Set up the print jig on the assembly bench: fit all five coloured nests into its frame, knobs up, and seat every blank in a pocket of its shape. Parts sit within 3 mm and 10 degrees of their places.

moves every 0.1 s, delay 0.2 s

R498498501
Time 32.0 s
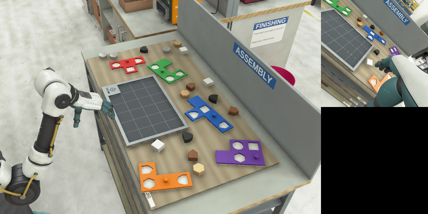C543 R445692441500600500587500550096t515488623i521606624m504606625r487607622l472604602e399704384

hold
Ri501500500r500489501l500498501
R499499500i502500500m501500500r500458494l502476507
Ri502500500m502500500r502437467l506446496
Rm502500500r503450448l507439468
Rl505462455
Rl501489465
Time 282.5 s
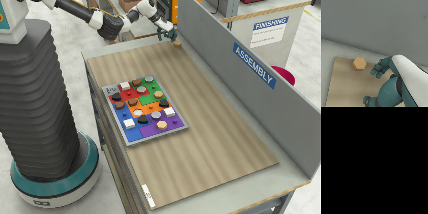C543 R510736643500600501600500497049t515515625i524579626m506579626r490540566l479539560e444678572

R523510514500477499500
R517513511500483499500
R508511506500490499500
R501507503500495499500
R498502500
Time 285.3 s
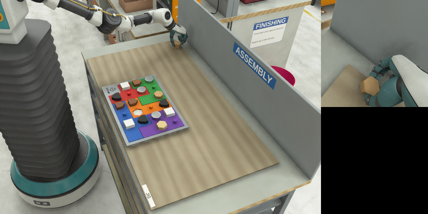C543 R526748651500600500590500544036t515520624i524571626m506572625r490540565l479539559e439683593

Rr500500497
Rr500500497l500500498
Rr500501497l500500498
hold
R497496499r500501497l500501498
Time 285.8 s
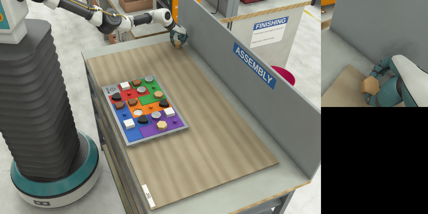C543 R526748651500600500590500544035t515521624i524571625m506572625r490540560l479540555e439683593

R497493499
R498487499
R499480499r500501499l500501499
R498475499
R497474499
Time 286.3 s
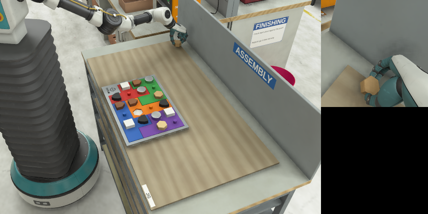C543 R526745651500600500590500544035t515521624i524571625m506572625r490541557l478541552e440683591

R497477499r500501499l500501499
R498483499
R498490500
R498495499
hold
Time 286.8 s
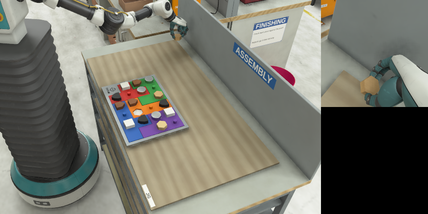C543 R525735651500600500590500543035t515521624i524571625m506572625r490542556l478542551e443678585

hold
hold
B500501497
B500503489
B500505476
B500508463
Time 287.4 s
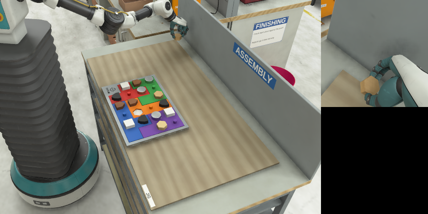C543 R526735650500600500590500543035t515521624i524571625m506572625r490542556l478542551e444678584

B500511452
B500514442
B500515435
B500517428
B500518423
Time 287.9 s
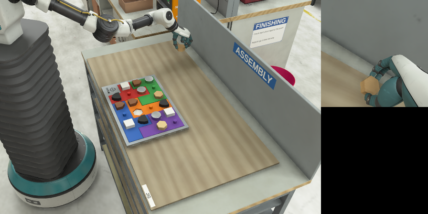C543 R529735617500600500596500528035t515521624i524571625m506572625r490542556l478542551e439678568

B501518422
B501518423
R499498501 B501517425
B500516430
B500515436
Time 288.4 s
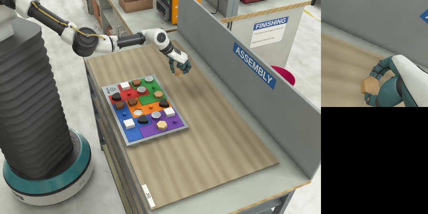C543 R522735561500600500600500500035t515521624i524571625m506572625r490542556l478542551e422678539

B500513446
B500510456
B500507467
B500504480
hold
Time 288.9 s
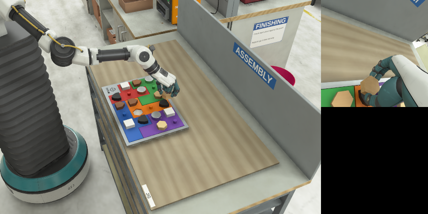C543 R508735522500600500598500479035t515521624i524571625m506572625r490542556l478542551e404678521

hold
hold
hold
hold
R497497501
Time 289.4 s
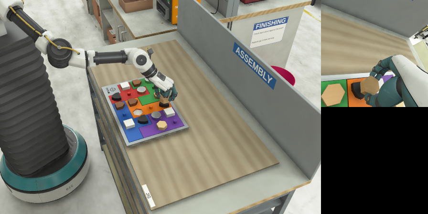C543 R506735518500600500597500477035t515521624i524571625m506572625r490542556l478542551e401678518

R495498500500504500500
R493498499500508500500
R487497497500516500500
R481497494500523500500
R476498493500530499500
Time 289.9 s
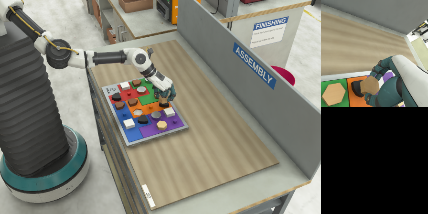C543 R504735518500600500595500470035t515521624i524571625m506572625r490542556l478542551e400678517

R474498492500535499500
R473498491500537500500
R472498491500537500500
R472498492501537500500
R472498492501538500500
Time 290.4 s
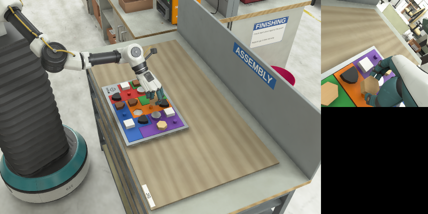C543 R493735514501600500566499425035t515521624i524571625m506572625r490542556l478542551e396679513

R472498492501538501500
R473499492500536501500
R476502493500532501500
R479506495501526501500
R485511496501518501500
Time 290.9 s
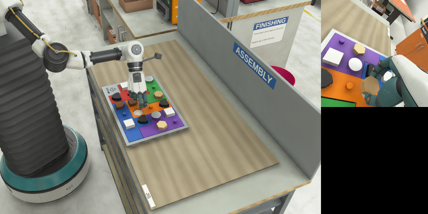C543 R480735509502600500509500400035t515521624i524571625m506572625r490542556l478542551e397682517

R491514498500511500500
R495514500
R498508501
R498503501
hold
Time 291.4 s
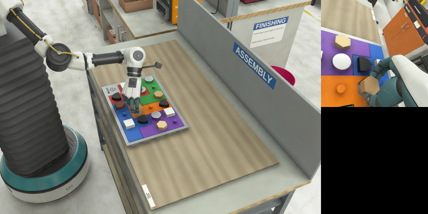C543 R475741508501600500485500401035t515521624i524571625m506572625r490542556l478542551e397685522

hold
R499498500
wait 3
R499498500
R499499500
R499500500501500500500
R499500501
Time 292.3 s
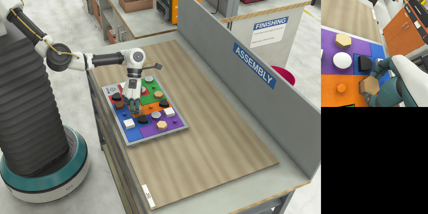C543 R475742508501600500486500401035t515521624i524571625m506572625r490542556l478542551e397686523

R499499501
R499501501
R498503501
R498503501
R498502501
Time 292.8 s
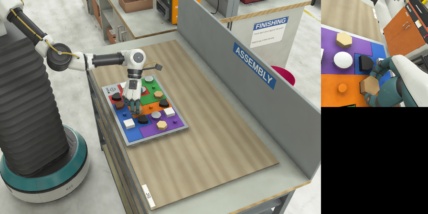C543 R476743508501600501486501401035t515521624i524571625m506572625r490542556l478542551e397686523

hold
R499499501
hold
hold
hold
